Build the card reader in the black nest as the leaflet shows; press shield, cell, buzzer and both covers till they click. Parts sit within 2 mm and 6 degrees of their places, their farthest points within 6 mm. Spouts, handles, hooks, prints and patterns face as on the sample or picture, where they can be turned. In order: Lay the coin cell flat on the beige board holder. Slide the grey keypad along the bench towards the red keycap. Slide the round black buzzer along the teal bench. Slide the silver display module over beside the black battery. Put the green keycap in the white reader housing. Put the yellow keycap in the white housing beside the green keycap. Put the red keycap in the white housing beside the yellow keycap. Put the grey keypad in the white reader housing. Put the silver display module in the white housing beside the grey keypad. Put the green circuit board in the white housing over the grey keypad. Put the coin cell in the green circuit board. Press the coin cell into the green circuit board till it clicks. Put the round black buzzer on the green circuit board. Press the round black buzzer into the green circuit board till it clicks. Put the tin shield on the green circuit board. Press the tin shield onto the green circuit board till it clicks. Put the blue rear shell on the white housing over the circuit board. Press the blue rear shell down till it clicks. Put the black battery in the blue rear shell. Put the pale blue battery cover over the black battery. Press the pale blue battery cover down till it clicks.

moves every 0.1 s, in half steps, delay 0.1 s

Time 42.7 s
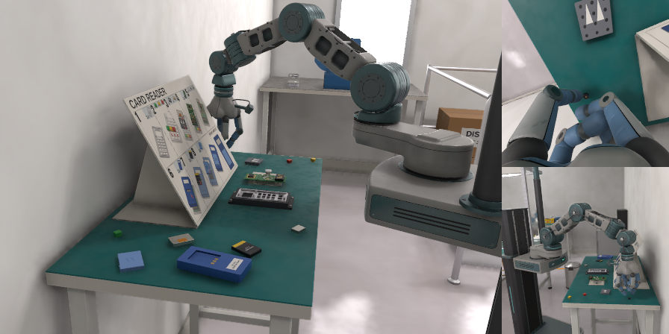C519 R480596598498600509403500477019t500480657i490500639m500518657r523500598e533503552

R501472496m500501500
R498488499
hold
hold
hold
R500480500
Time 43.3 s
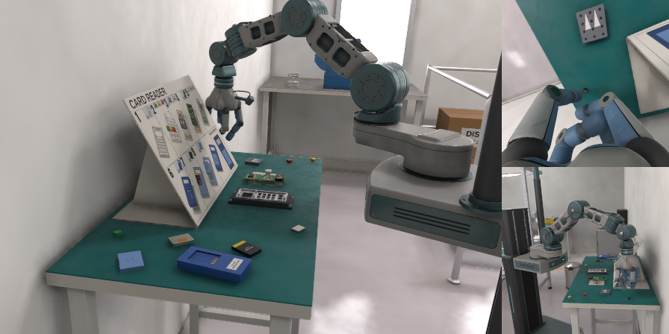C519 R480591597498600509403500477020t500480657i490500639m500520657r523500598e534500550

R504458495
R517442477
R535438456
R549452437
R558472426498498499500
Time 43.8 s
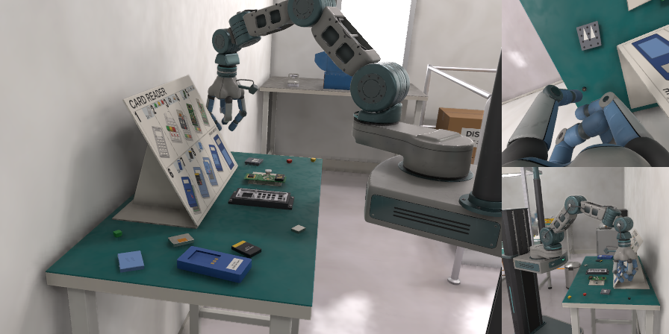C519 R485579591497600509403499478021t500480657i490500639m500520657r523500598e542487543

R558490423498496499500
R555496420498494499500
R551500407497494497500e553464459
R542500389497492497500e552468452
R525500375496492499500
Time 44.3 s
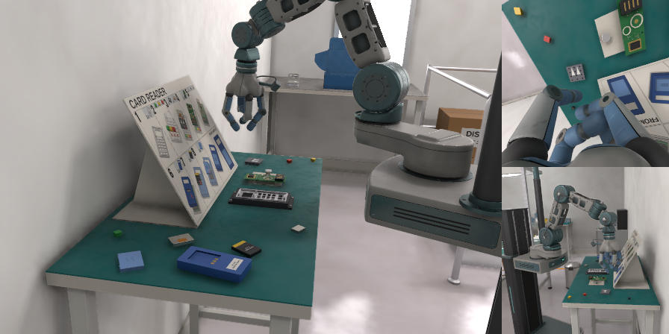C519 R498577571497600508404500474021t500480657i490500639m500520657r523500598e554477533

R505500362494490498500
R482502361495490496500
R465502362497490497500
R455500365497492497500
R455500365496492499500
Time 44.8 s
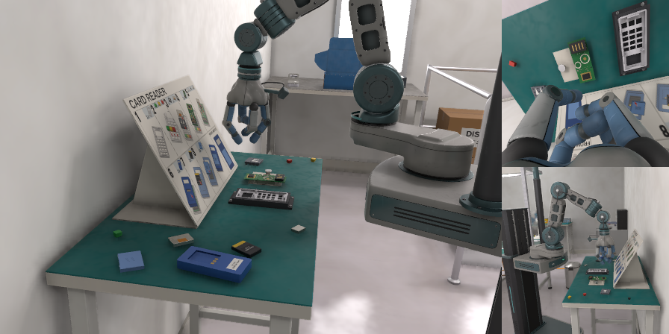C519 R498577536498600506406500466021t500480657i490500639m500520657r523500598e558473518

R454500366496490499500
R455500367496490499500
R455500367496490499500
R455500367497492500500
R456500373497492500500
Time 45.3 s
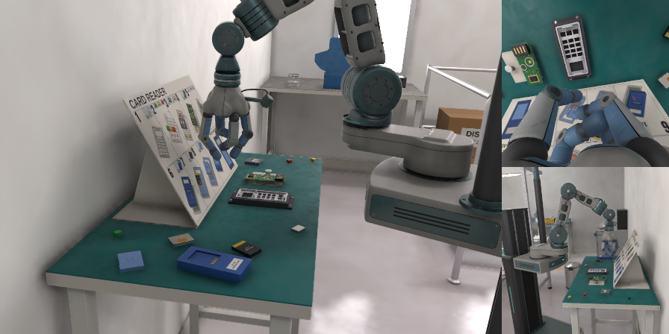C519 R486577500499600503409500458021t500480657i490500639m500520657r523500598e548474504

R459500378496492499500
R461500388496492499500
R463502395497494500500
R465510394499494502500
R465522394
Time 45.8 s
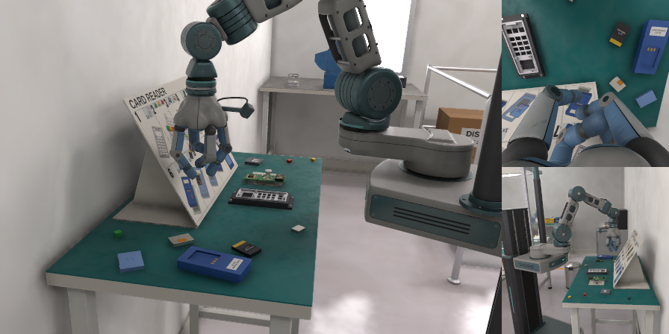C519 R475577468500600501412500452021t500480657i490500639m500520657r523500598e536478488

R470540414
R480554441
R489550472
R497538492
R502520501
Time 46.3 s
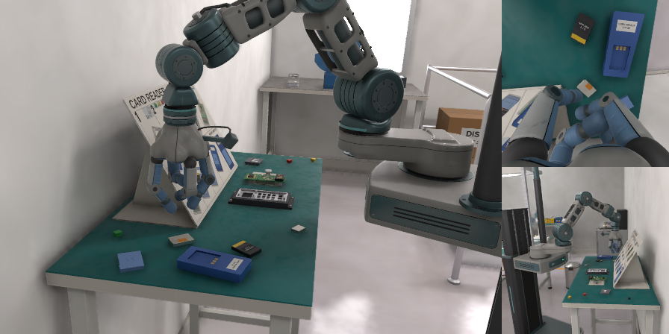C519 R468587448500600501413500451021t500480657i490500639m500520657r523500598e525486474

hold
hold
hold
hold
Rt500484500m500508499
hold
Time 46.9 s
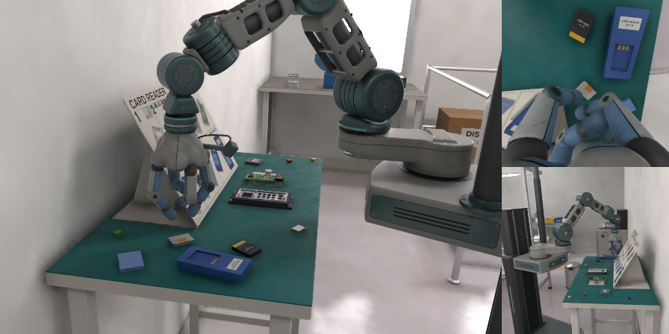C519 R469590449499600500413500451021t500480657i490500639m500520657r523500598e525487474

Rt500486500m500508499
Rm500511501
Rm500510501
Rm500508501
hold
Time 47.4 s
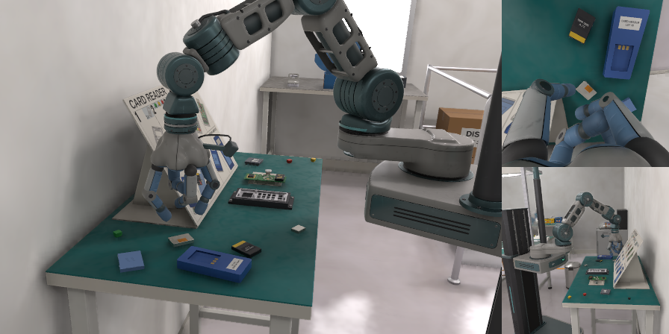C519 R469590449499600500413500451051t500463658i490500639m500534657r523500598e525487474

hold
hold
R498508499
R498518499498498499500
R498534499
R499546502
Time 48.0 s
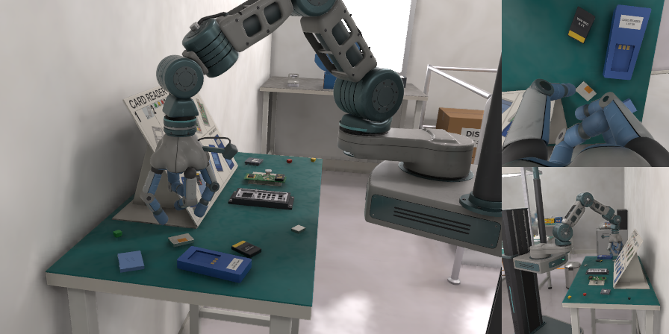C519 R468593448500600500413500450054t500463658i490500639m500536658r523500598e523488473

R500546500
R500536500500500500500
R500524500
R500514500
R500506500
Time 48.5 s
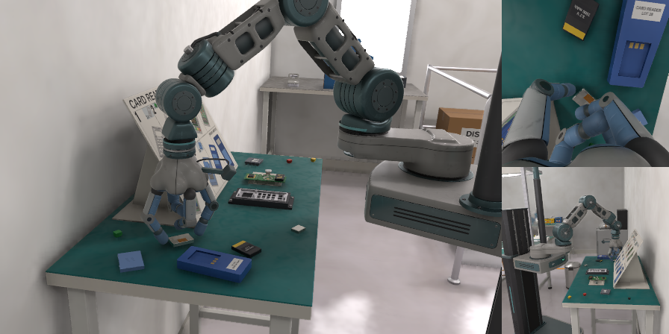C519 R468602448500600500414500450054t500463658i490500639m500536658r523500598e520492472

hold
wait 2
Rt500504501m500498501
hold
Rt500505500
Rt500506499m500496500
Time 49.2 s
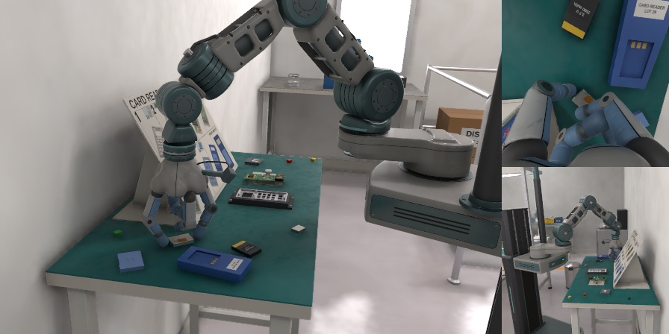C519 R468603448500600500414500450049t500467658i490500639m500535658r523500598e519492472

Rm500496499
Rm500496499
Rt500501500m500496499
hold
Rm500497500
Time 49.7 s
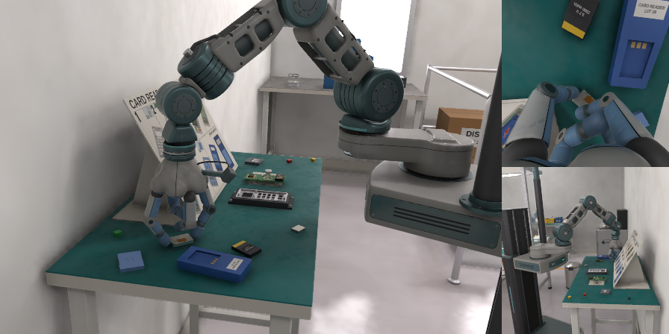C519 R468603448500600500414500450041t500471658i490500639m500531658r523500598e519492472

Rm500497500
Rm500496500
Rt500502499m500495499
R502500501m500495498
R507500504t500503499m500496499
R516500509m500497499
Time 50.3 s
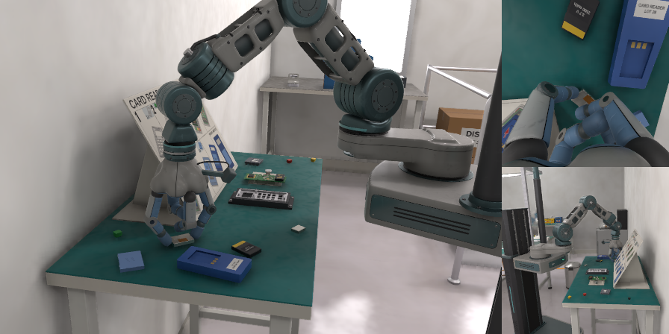C519 R468603448500600500414500450039t500471657i490500639m500529658r523500598e519492472

R527500515
R536500520
R540500521
R538500520
R540500521
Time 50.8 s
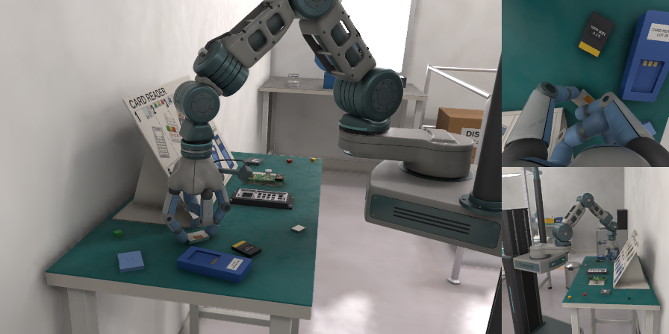C519 R476603453500600500414500450039t500472657i490500639m500530658r523500598e523488475

R543500524
R545500525
R543500524
R540500521
R537500518
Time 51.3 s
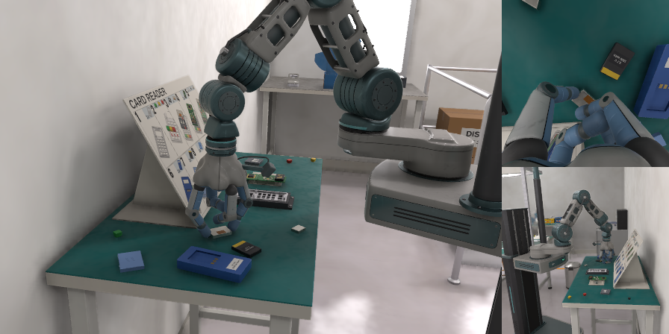C519 R488603459500600500413500450039t500472657i490500639m500530658r523500598e530483479

R527500515
R516500509
R507500504
hold
hold
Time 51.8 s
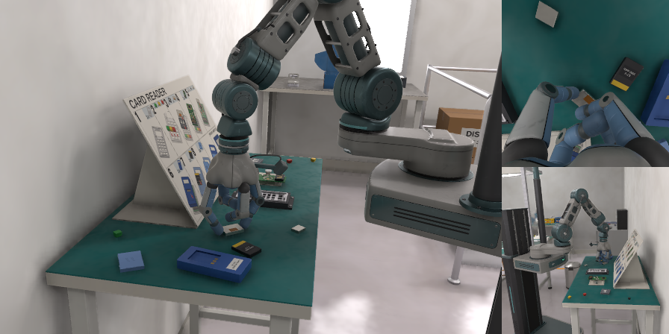C519 R493603461500600500413500450039t500472657i490500639m500530658r523500598e533481481

Rt500497499m500502500
hold
Rt500497499
Rt500495500m500502500
Rt500494501
Rm500502500
Rm500502500
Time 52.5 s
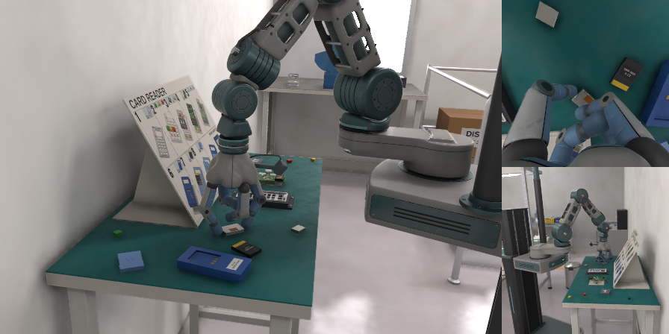C519 R493603461500600500413500450047t500466657i490500639m500532658r523500598e533481481

hold
Rm500502499
Rm500502499
Rm500502499
Rm500502500
R500498500
R500488500
R500474500
R500458500
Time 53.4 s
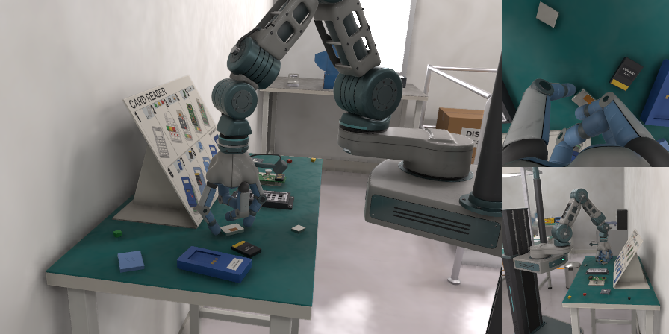C519 R493601461500600500413500450054t500463657i490500639m500536658r523500598e535480482

R500448500
R500456500
R500472500
R500488500
hold
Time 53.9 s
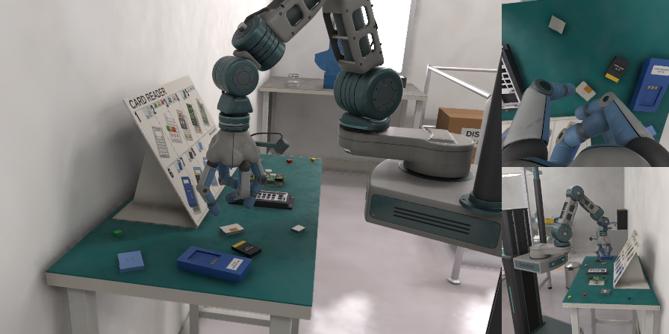C519 R493591461500600500413500450054t500463657i490500639m500536658r523500598e540477485

hold
R494488498
R482476490
R452476473502496501500
R420486455504492501500
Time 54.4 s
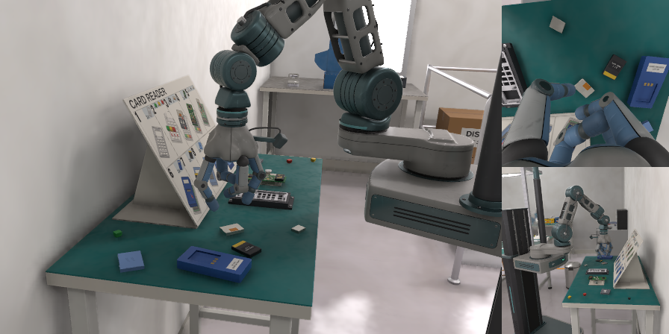C519 R490587460500600500414500450054t500463657i490500639m500536658r523500598e539477483

R396494446506486502500
R385500444505482504500
R376500460505482507500
R375502480505482507500
R388502502505486507500
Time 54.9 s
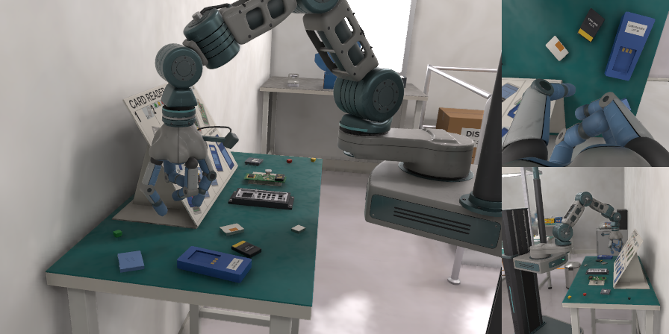C519 R461586448497600504422501438054t500463657i490500639m500536658r523500598e520491470

R408502516503488505500
R424504522502492504500
R435510521502494504500
R454516514
R475516508
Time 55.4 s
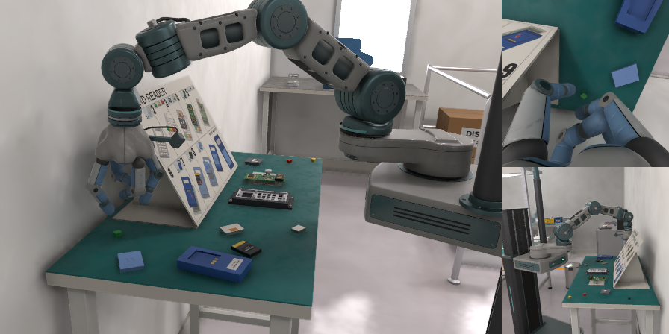C519 R440587451495600506427501432054t500463657i490500639m500536658r523500598e510503468

R490510505
hold
hold
R500500500
hold
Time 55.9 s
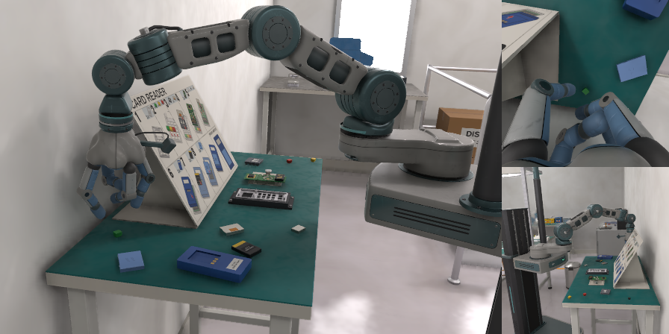C519 R437590452494600506427500431054t500463657i490500639m500536658r523500598e508507467

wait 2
Rt500515500m500491501
hold
Rt500512500m500491501
Rm500491499
hold
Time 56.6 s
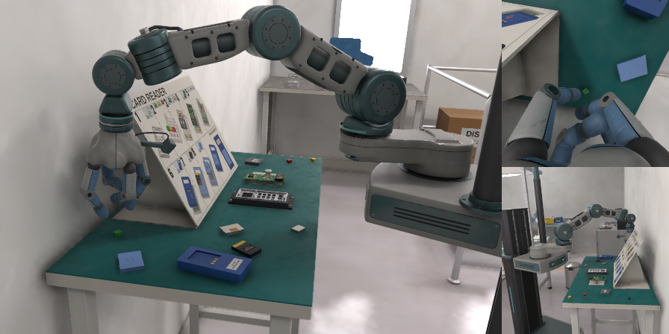C519 R437590452494600506427500431032t500477658i490500639m500529659r523500598e508507467

hold
hold
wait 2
R499508502
R496518502
R495534503
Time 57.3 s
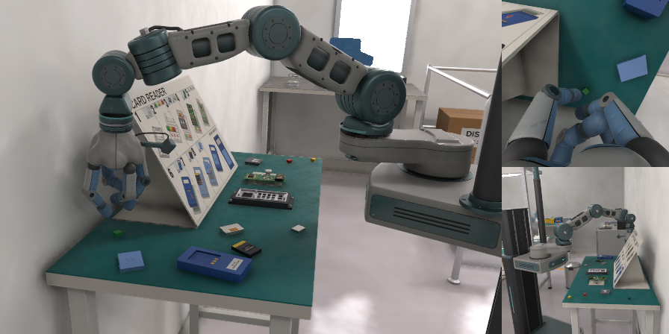C519 R437591452494600506427500431026t500478658i490500639m500522658r523500598e507508467

R495544503
R497544503
R499538502
R499526502
R499516502
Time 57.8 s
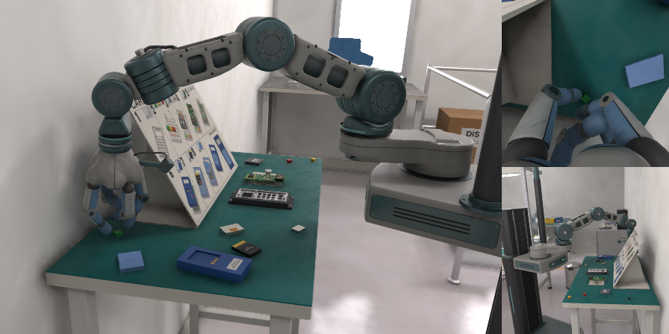C519 R436601453494600506427500431026t500478658i490500639m500522658r523500598e505512467

hold
hold
hold
Rt500503501m500498500
hold
Rm500498500
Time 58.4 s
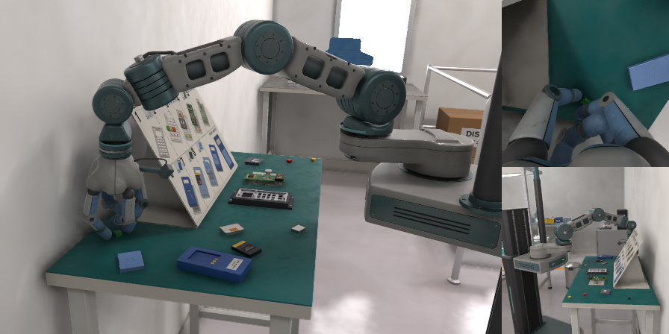C519 R436603453494600506427500431024t500479658i490500639m500522658r523500598e505513467

Rt500504500m500498500
Rt500505499m500498500
Rt500505499m500498500
Rm500498500
Rm500498500
Rt500501500m500498500
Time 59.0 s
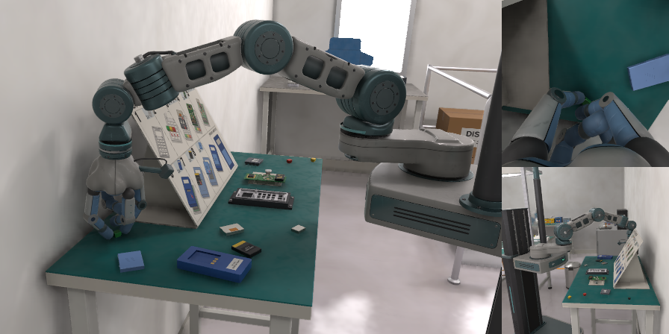C519 R436603453494600506427500431014t500486658i490500639m500518658r523500598e505513467

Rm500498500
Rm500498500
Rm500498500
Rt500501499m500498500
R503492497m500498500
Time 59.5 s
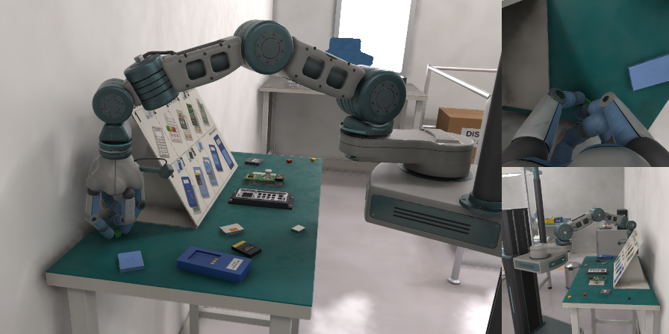C519 R436603453494600506427500431012t500486658i490500639m500517658r523500598e505513467

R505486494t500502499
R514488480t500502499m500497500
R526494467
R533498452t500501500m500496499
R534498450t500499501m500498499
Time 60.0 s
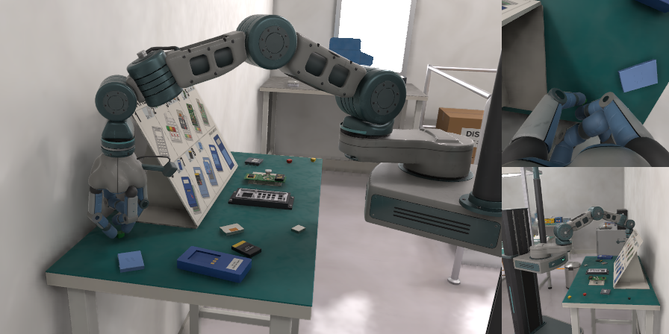C519 R438601449494600506427500431008t500488657i490500639m500515658r523500598e507510465

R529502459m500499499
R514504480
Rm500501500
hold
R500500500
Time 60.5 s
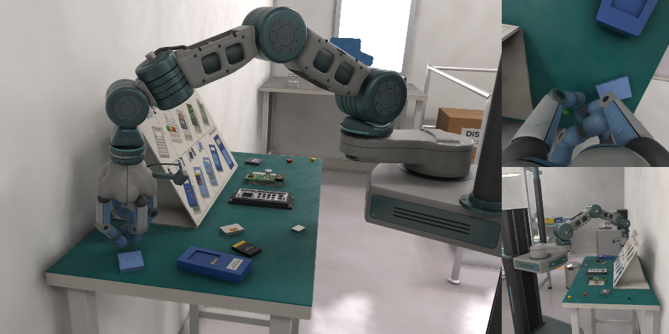C519 R444601441494600506427500431007t500487658i490500639m500513657r523500598e509507461

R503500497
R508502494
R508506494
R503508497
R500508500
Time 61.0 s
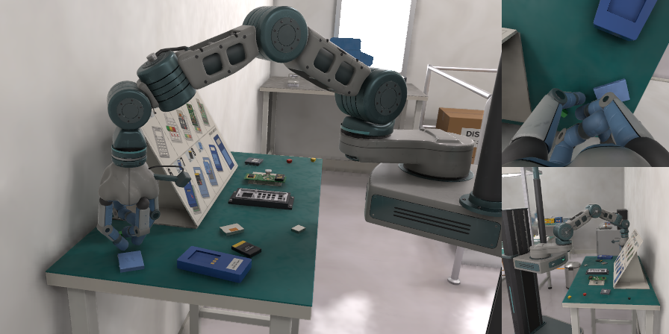C519 R445602440494600506427500431008t500487658i490500639m500514658r523500598e510507461

hold
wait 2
Rt500497500m500502500
hold
Rt500497500m500502500
Rt500497500m500502500
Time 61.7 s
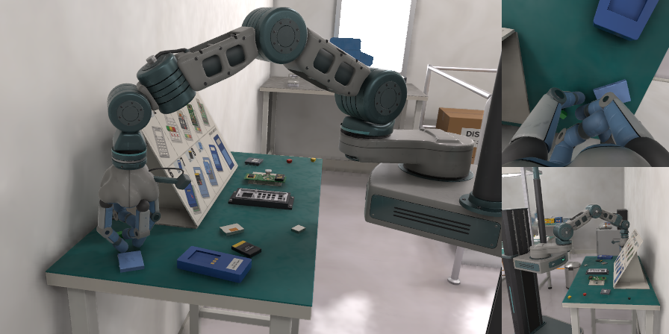C519 R445603440494600506427500431012t500484658i490500639m500515658r523500598e510508461

Rt500497500m500502500
Rt500497500m500502500
Rt500496500m500502500
Rm500502500
Rm500502500
Rt500499500m500502500
Rm500502500
Rm500502500
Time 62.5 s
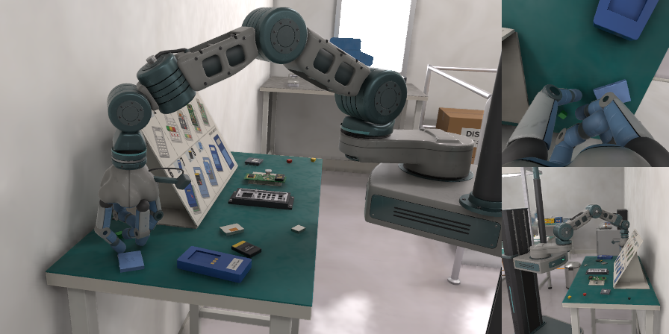C519 R445603440494600506427500431022t500478658i490500639m500520658r523500598e510508461

R500496500m500502500
R500486500m500502500
R501474498
R503458497
R504448495
R503456497
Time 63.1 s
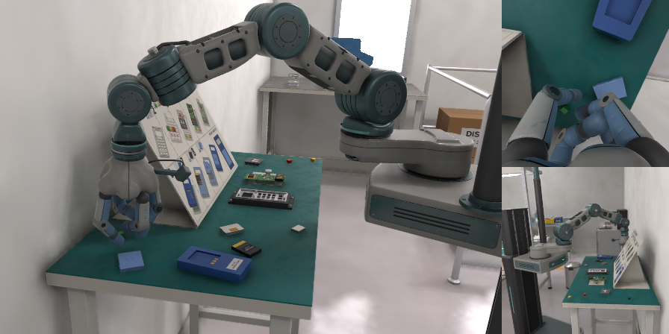C519 R445596439494600506427500431025t500478658i490500639m500522658r523500598e512504461

R504472498
R501486498
hold
hold
hold
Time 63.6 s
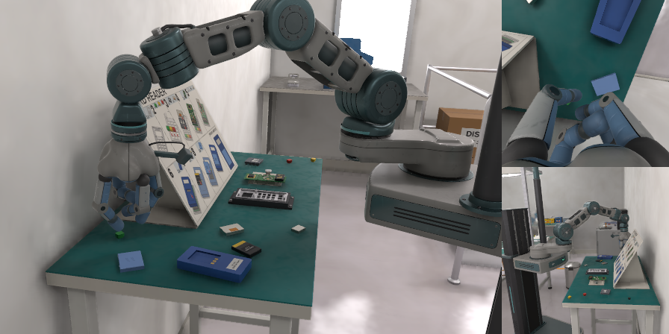C519 R446591439494600506427500431025t500478658i490500639m500522658r523500598e513502461

R494490510498500499500
R486480522497500497500
R467484548492502494500
R454496563489502491500
R461510558492500491500
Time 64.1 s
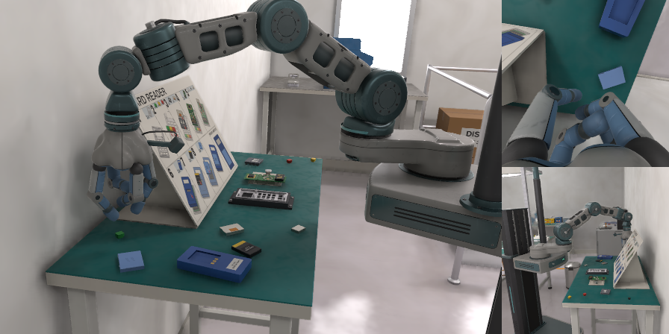C519 R441588445497600503427500432025t500478658i490500639m500522658r523500598e510504465

R477514536
R490510512
R497504503
hold
hold
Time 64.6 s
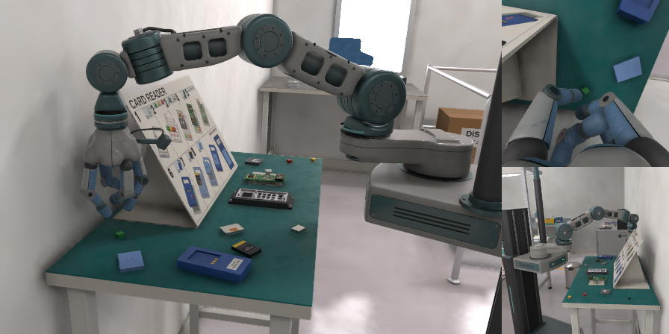C519 R437590452500600500427500432025t500478658i490500639m500522658r523500598e505510470

hold
hold
R500508500
R500518500499498502500
R503536500499494502500
R502546501500494500500
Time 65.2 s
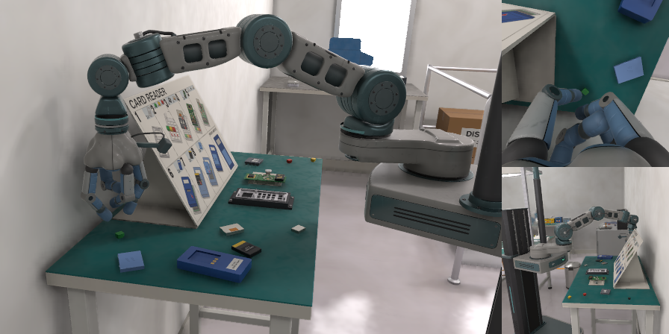C519 R437593452500600500428500431025t500478658i490500639m500522658r523500598e505511470

R500544500500496500500
R498538499
R500524500
R502514501
R500506500
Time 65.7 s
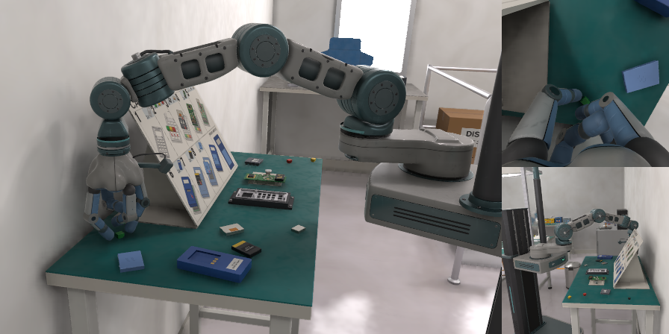C519 R437602452500600500430500429025t500478658i490500639m500522658r523500598e503515470

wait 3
Rt500503501m500498500
hold
Rm500498500
Rt500503501m500498500
Rm500498500
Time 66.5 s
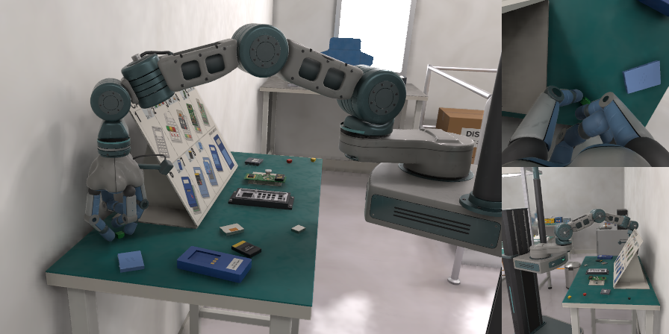C519 R437603452500600500430500429021t500480659i490500639m500520658r523500598e503515470

Rt500503500m500498500
Rt500505499m500498500
Rt500507497m500498500
Rt500509496m500498500
Rm500498500
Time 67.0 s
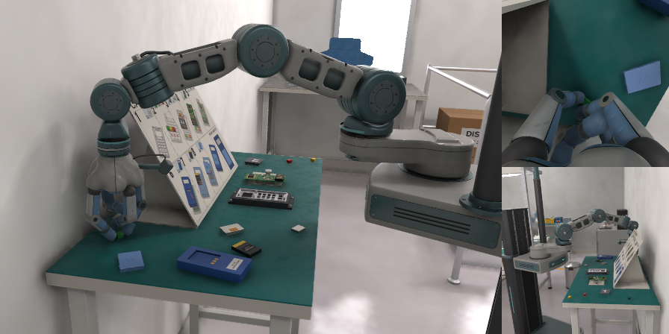C519 R437603452500600500430500429012t500486658i490500639m500518658r523500598e503515470

Rt500504497
Rt500501499m500498500
R501500498t500498500
R503496497t500496502
R506492492t500495503m500497500
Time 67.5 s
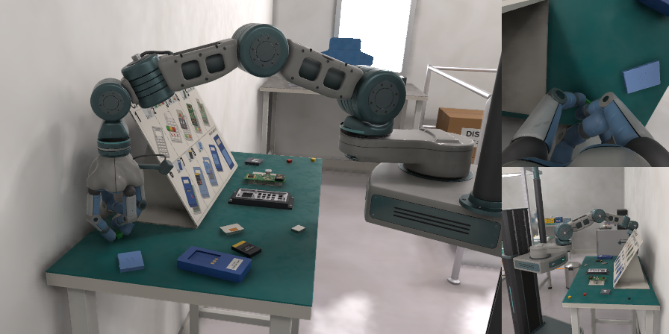C519 R437603452500600500430500429012t500488656i490500639m500518659r523500598e503515470

R515492479500502500500t500495503
R523496467500504500500t500498501m500496499
R527500460500504500500t500502499
R523500467
Rt500503499
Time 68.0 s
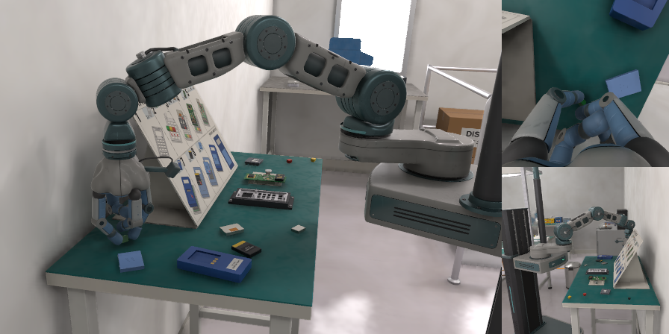C519 R442602444500600500428500431011t500484659i490500639m500514658r523500598e506511467

hold
hold
R500500500t500497500m500502500
hold
hold
Rt500497500m500502500
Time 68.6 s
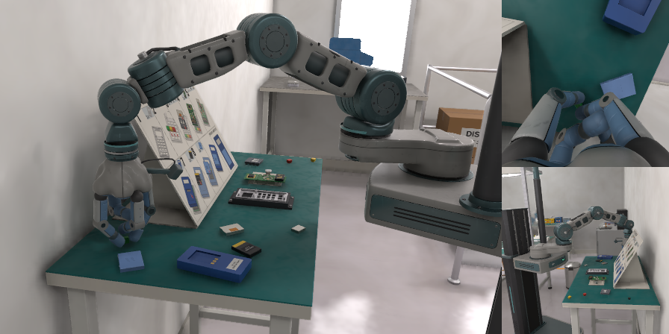C519 R443602443500600500428500431014t500483658i490500639m500516658r523500598e506510466

Rt500497500m500502500
Rm500502500
Rt500497500m500502500
Rt500497500m500502500
Rm500502500
Rm500502500
Rm500502500
Rm500502500
R500498500m500503500
R500486500
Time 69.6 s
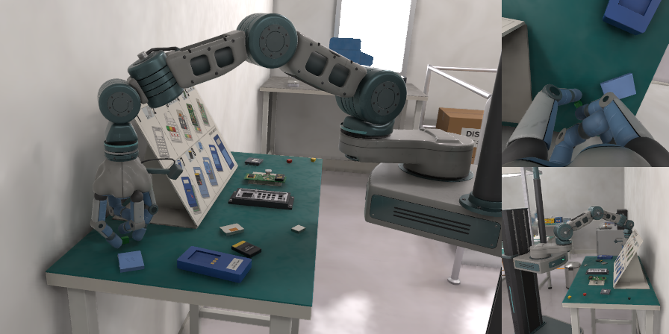C519 R443602443500600500428500431023t500478658i490500639m500520658r523500598e506510466

R500472500
R502458501
R502448501
R500456500
R500470500
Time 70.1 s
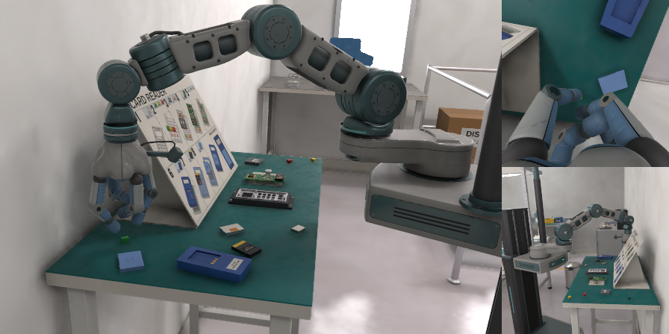C519 R443592443499600500428499431025t500478658i490500639m500522658r523500598e508506466

hold
R500496500
hold
hold
R503500497511506512500
R504502495526514525500
